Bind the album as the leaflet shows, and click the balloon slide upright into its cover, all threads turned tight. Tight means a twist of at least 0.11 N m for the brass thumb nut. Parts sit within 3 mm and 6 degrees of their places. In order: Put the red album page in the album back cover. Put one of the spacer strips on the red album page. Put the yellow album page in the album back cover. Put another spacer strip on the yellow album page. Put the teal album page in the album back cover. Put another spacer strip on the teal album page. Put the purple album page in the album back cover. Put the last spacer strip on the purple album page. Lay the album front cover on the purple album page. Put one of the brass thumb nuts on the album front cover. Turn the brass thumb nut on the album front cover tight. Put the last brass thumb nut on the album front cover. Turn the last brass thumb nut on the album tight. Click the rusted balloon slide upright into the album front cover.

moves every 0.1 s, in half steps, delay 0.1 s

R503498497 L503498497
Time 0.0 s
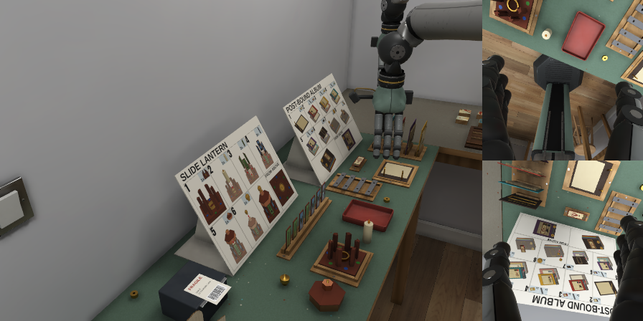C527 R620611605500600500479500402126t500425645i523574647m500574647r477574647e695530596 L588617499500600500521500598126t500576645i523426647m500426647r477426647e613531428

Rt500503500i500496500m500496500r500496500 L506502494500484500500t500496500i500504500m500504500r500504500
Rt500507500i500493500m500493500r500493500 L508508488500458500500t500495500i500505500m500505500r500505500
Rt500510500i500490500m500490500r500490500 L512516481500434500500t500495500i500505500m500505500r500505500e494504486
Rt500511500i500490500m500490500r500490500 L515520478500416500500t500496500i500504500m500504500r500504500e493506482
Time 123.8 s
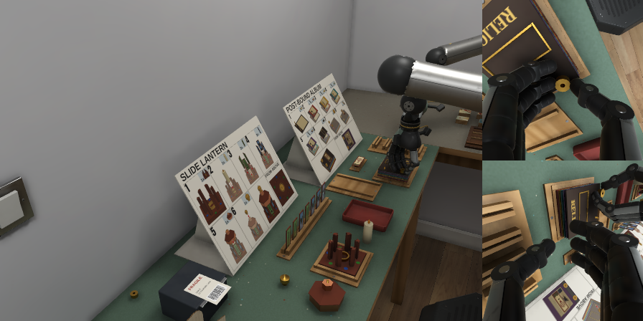C527 R649666607463571440463429440017t500482645i523517646m500517647r477517647e749594659 L630677565500600500536500407016t500518645i523484647m500484647r477484647e596578507

L503498497500550500500t500495499i500502499m500504499r500502499e503484503
L500498497500594500500
L500498497500612500500i500501500
L500498497500618500500i500501500m500505499r500501500e507472504
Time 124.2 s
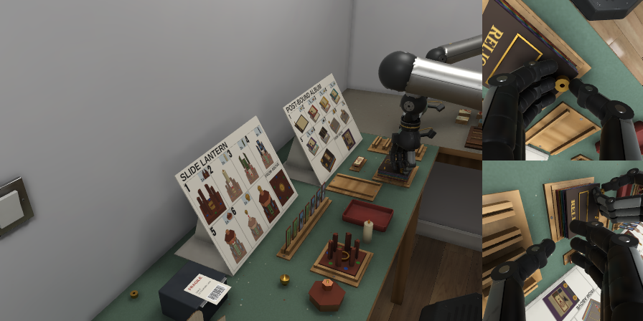C527 R649666607463571440463429440017t500482645i523517646m500517647r477517647e749594659 L630677565500600500490500400014t500516644i523485646m500484647r477485646e597574508

L500498497501618499500
L501498496500618500500i500501500r500501500
L501498496500618500500r500501500e512472508
L501498499500618500500t500496499i500501500m500506498
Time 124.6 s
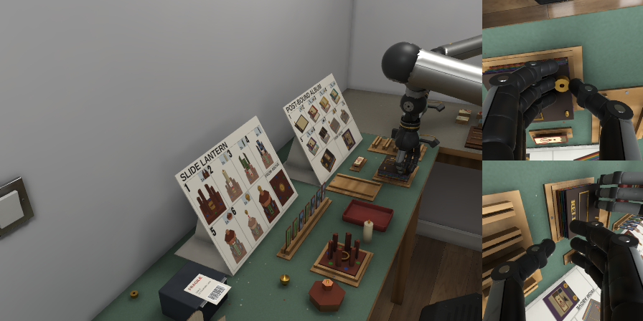C527 R649666607463571440463429440017t500482645i523517646m500517647r477517647e749594659 L630677565500600500417500444014t500516645i523486646m500484647r477486646e599568509

L500498497500618500500
L500498497500618500500e513474510
L500498497500618500500
L501498496500618500500
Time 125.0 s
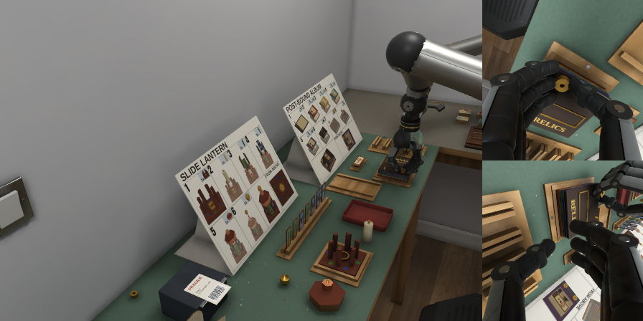C527 R649666607463571440463429440017t500482645i523517646m500517647r477517647e749594659 L630677565500600500404500529014t500516645i523487646m500484647r477487646e602562511

L501498496500618500500e517472511
L501498496500620500500
L500498497500620500500e521472512
L498498496500618500500
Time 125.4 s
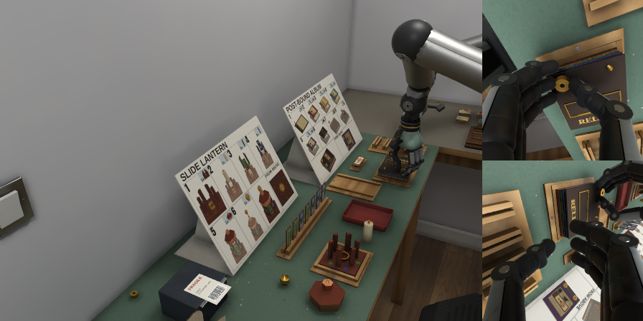C527 R649666607463571440463429440017t500482645i523517646m500517647r477517647e749594659 L631677565500600500462500593014t500516645i523487646m500485647r477487646e606556513

L498498496500618500500e521472512
L498498496500618500500
L498498496500616500500
L498498496500618500500e526476514
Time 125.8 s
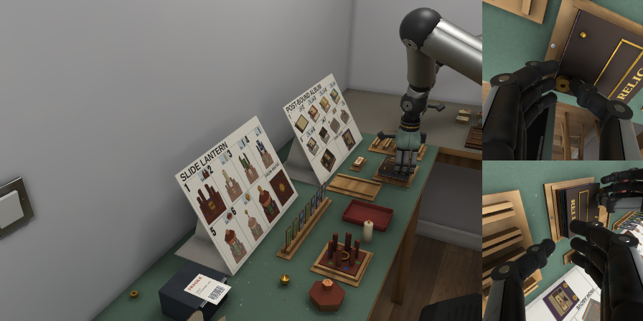C527 R649666607463571440463429440017t500482645i523517646m500517647r477517647e749594659 L630677565500600500548500588014t500517645i523487646m500485647r477487646e610551516

L498498496500618500500t500494498i500501500r500501500
L498498496500620500500m500504499
L498498496500618500500e509494505
L498498496500620500500
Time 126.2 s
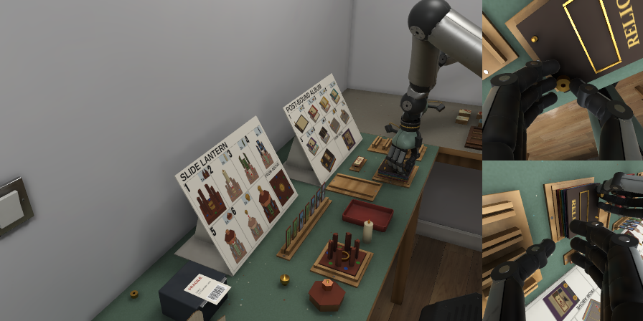C527 R649666607463571440463429440017t500482645i523517646m500517647r477517647e749594659 L630677565500600500598500518014t500517645i523488646m500485647r477487646e615547518

L498500496501616499500
L497498497500608500500
L499498499500568500500
L499498499500526500500
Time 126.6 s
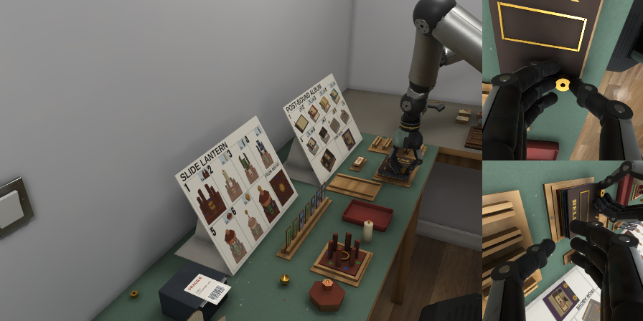C527 R649666607463571440463429440017t500482645i523517646m500517647r477517647e749594659 L630677565500600500581500441014t500517645i523488646m500485647r477488646e619544520

Lm500505498
hold
L498498496500496500500t500496499m500504499
L498498496500490500500t500499500m500501500
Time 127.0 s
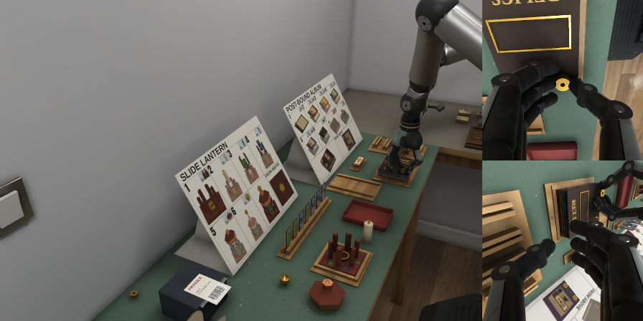C527 R649666607463571440463429440017t500482645i523517646m500517647r477517647e749594659 L630677565500600500578500437014t500517645i523488646m500485647r477488646e619544520

L499500499501478501500t500501500m500499500
L499500499501440501500i500499500r500499500
L500498497500402500500t500501500i500498500m500499500r500498500e453540477
L501498499500386500500t500501500m500498500e436560469
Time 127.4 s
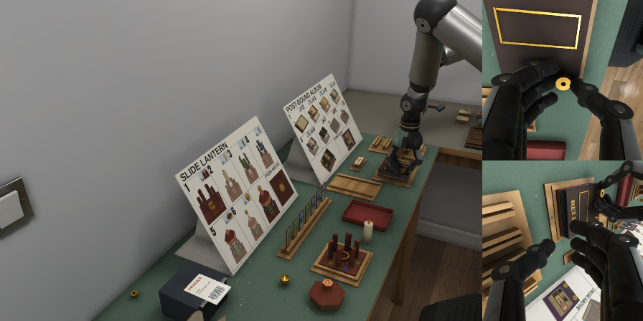C527 R649666607463571440463429440017t500482645i523517646m500517647r477517647e749594659 L630677565500600500593500464017t500518646i523488646m500484647r477487646e614547517

L500500497500382500500t500503500i500496500m500497500r500496500
L500500497500384500500t500505499i500495500m500495499r500495500
L501498499501382501500i500495501m500497500r500495501
L503498497499384501500i500496501m500498500r500496501
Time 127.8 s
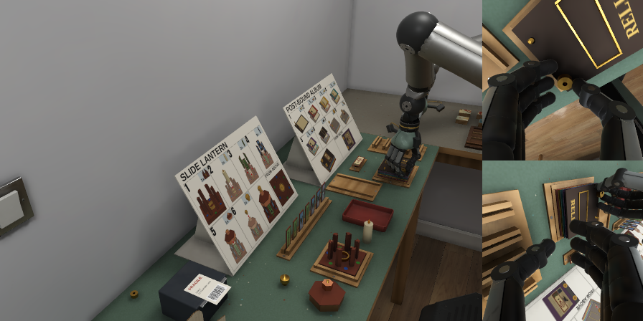C527 R649666607463571440463429440017t500482645i523517646m500517647r477517647e749594659 L630677565500600500587500549023t500522645i523483646m500481647r477483646e605557513

L503500497500384500500t500500499e484526493
L501500499500386500500t500499500
L500498497500384500500i500499500
L500498497500382500500
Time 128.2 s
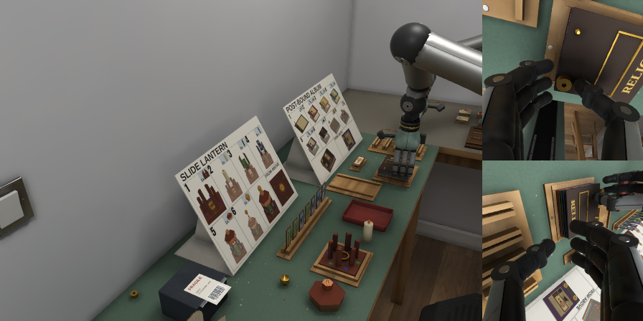C527 R649666607463571440463429440017t500482645i523517646m500517647r477517647e749594659 L630677565500600500518500598025t500523645i523481647m500480647r477480647e601563510

L503500497499384501500e489528497
L503500497499384501500
L503498497500384500500e491522495
L501498499500384500500
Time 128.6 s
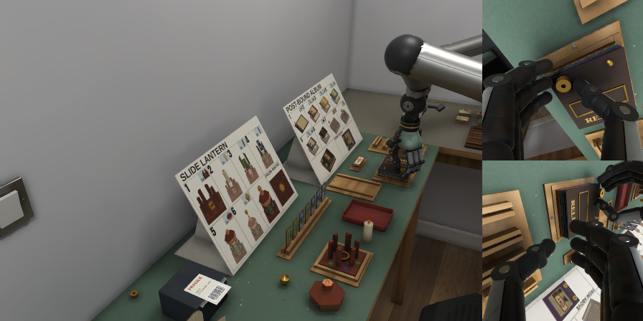C527 R649666607463571440463429440017t500482645i523517646m500517647r477517647e749594659 L630677565500600500436500577025t500522645i523480647m500480647r477480647e599568509

L501498499501384501500e493516496
L500500497500382500500
L501498499500382500500e493518496
L501500499500382500500
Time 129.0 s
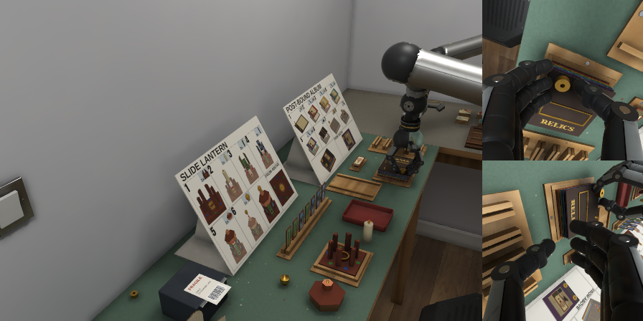C527 R649666607463571440463429440017t500482645i523517646m500517647r477517647e749594659 L630677565500600500400500500025t500522645i523480647m500480647r477480647e597573508

L501498499500382500500
L500500497500384500500e499514501
L500498497499384501500e503494506
L500498497500384500500
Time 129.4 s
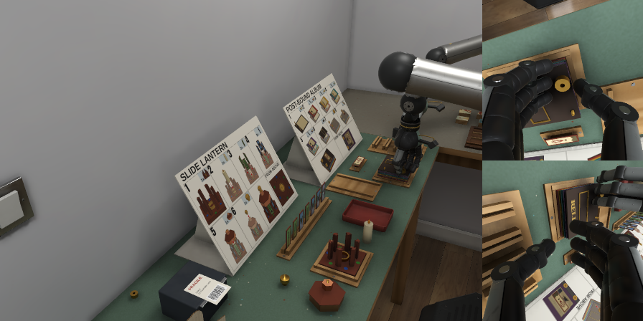C527 R649666607463571440463429440017t500482645i523517646m500517647r477517647e749594659 L630677565500600500437500423025t500522645i523480647m500480647r477480647e596575508

L500498497500384500500e499508499
L500500497500384500500e499504499
L501498499500392500500
L503498497500432500500
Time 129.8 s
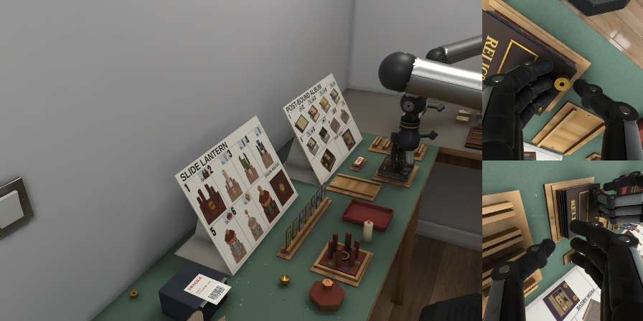C527 R649666607463571440463429440017t500482645i523517646m500517647r477517647e749594659 L630677565500600500518500402025t500522645i523480647m500480647r477480647e596577507

hold
L500500497
hold
hold
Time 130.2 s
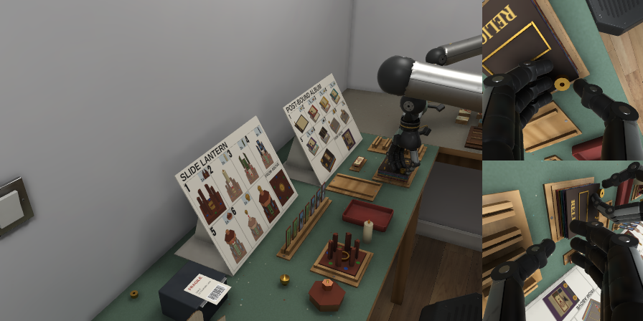C527 R649666607463571440463429440017t500482645i523517646m500517647r477517647e749594659 L630677565500600500537500407025t500522645i523480647m500480647r477480647e596578507

hold
Lt500497500i500504500m500505500r500504500
Lt500495500i500505500m500506500r500505500
Li500505500m500506500r500505500
Lt500495500i500504500r500504500
Lt500499500i500501500m500502499r500501500
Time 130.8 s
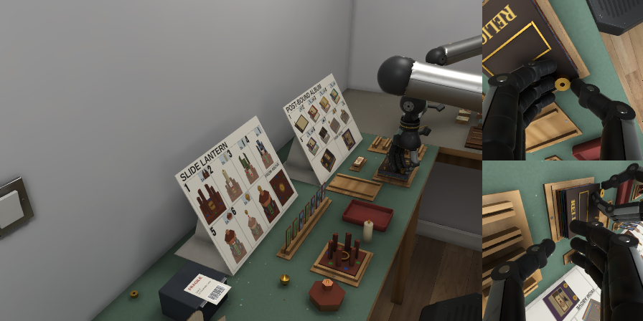C527 R649666607463571440463429440017t500482645i523517646m500517647r477517647e749594659 L630677565500600500537500407016t500518645i523485647m500484648r477486647e596578507

Lt500497499i500501499m500503498r500501499
L503498497500526500500r500501499
L501498499500572500500t500495498i500502499m500506498r500503499e503480503
L501498499500606500500i500502500
L500498497501616501500m500505499
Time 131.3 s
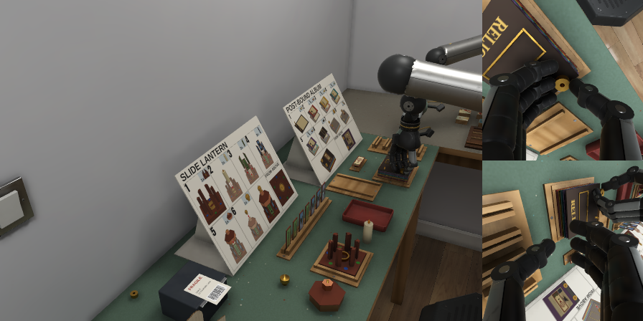C527 R649666607463571440463429440017t500482645i523517646m500517647r477517647e749594659 L630677565500600500503500400014t500517644i523486646m500485647r477487646e596575508

L500498497501618499500e507476504
L500498497500618500500
L501498499500618500500
L503498497500618500500e512474508
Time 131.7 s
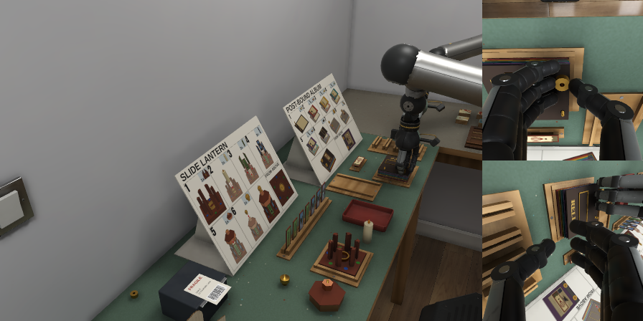C527 R649666607463571440463429440017t500482645i523517646m500517647r477517647e749594659 L630677565500600500424500434014t500516644i523488646m500484647r477489646e598570509

L503498497500618500500
L501498496500618500500e514472511
L501498496500618500500
L500498497500620500500
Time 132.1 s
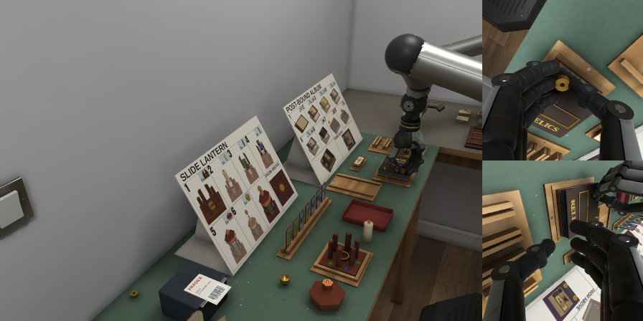C527 R649666607463571440463429440017t500482645i523517646m500517647r477517647e749594659 L630677565500600500402500517014t500516644i523488646m500485647r477489646e601564511

L500498497500618500500e516472510
L498498496500620500500
L500498494500616500500e519472509
L500498497500618500500
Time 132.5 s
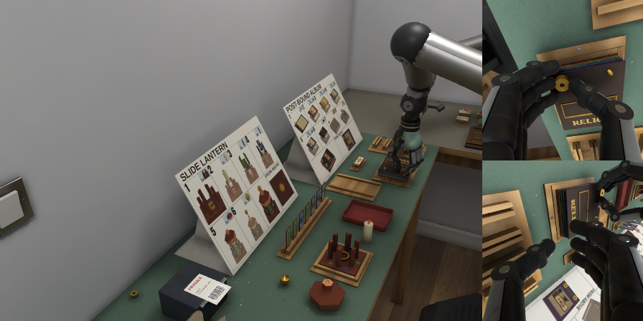C527 R649666607463571440463429440017t500482645i523517646m500517647r477517647e749594659 L630677565500600500451500587014t500516644i523488646m500485647r477489646e605558513

L500498497500618500500
L498498496500616500500e521472512
L498498496501618499500
L498498496500618500500
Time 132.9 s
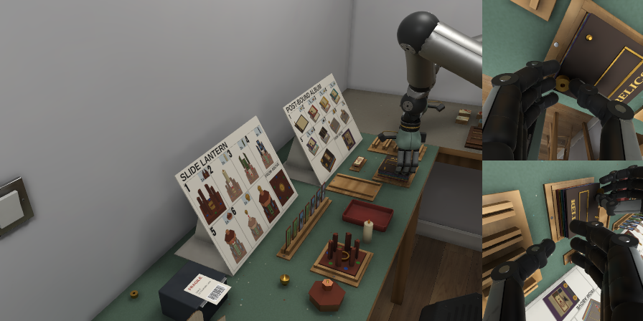C527 R649666607463571440463429440017t500482645i523517646m500517647r477517647e749594659 L630677565500600500536500593014t500517644i523488646m500485647r477489646e609552515

L498498496500618500500e527474515
L498498496500618500500
L500498497500620500500e517486511
L500498497500618500500e507494504
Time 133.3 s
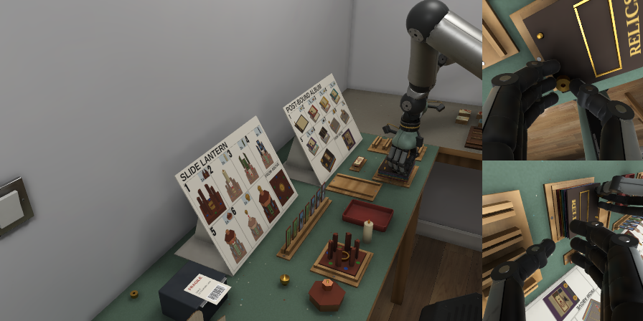C527 R649666607463571440463429440017t500482645i523517646m500517647r477517647e749594659 L630677565500600500595500531014t500517644i523488646m500485647r477489646e614547518

L498498496500618500500
L498498496500618500500
L500498497500592500500
L499498499500546500500
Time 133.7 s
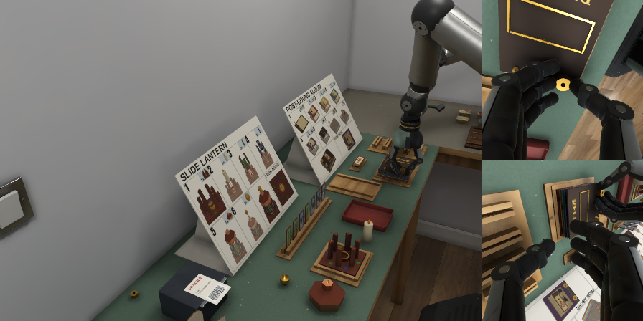C527 R649666607463571440463429440017t500482645i523517646m500517647r477517647e749594659 L631677565500600500585500448014t500517644i523488646m500485647r477489646e618544520

hold
L498498496
Lm500504499
R494504486 L500498497500494500500t500497499m500502499
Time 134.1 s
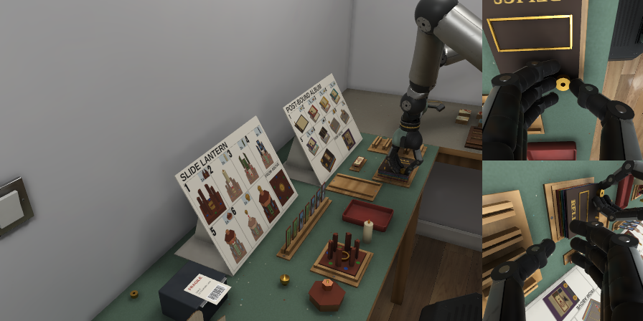C527 R649666607463571440463429440017t500482645i523517646m500517647r477517647e749594659 L630677565500600500579500438014t500517644i523488646m500485647r477489646e619544520

R484518468 L500498497500488500500t500501500m500501500
R471532450 L498498496500462500500i500499500m500499500r500499500
R463540437 L500498497501422499500t500501500
R465546439 L501500499503394500500t500501500i500498500m500499500r500498500e446546473
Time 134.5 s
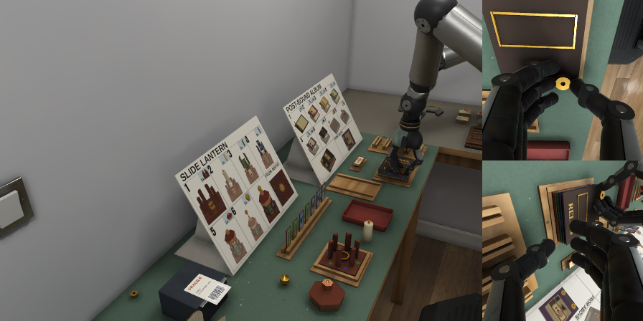C527 R644671600463571440463429440017t500482645i523517646m500517647r477517647e740598659 L630677565500600500590500456016t500518645i523488646m500484647r477488646e616546518

R476548455 L501500499500388500500t500502500i500498500m500498500r500498500e437562470
R488542475 L500500497500388500500t500504500i500496500m500496500r500496500
R497532492501500501500 L501498499499386501500t500504500
R501518499 L504498498499388501500
